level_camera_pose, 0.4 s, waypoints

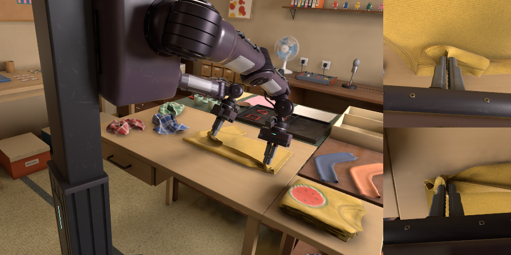R 321 512 920, -20 94 -26, -80 0 61, 5. L 132 506 1143, -39 87 -31, 62 0 -79, 3. Base. Camera 1332, 2 39 92, 100 -6 0
R580628480480594474420500561005 L533627536461587469562500421003 B500500500

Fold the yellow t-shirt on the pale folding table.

R580628480480594474420500561007 L533626535461587470562500421000
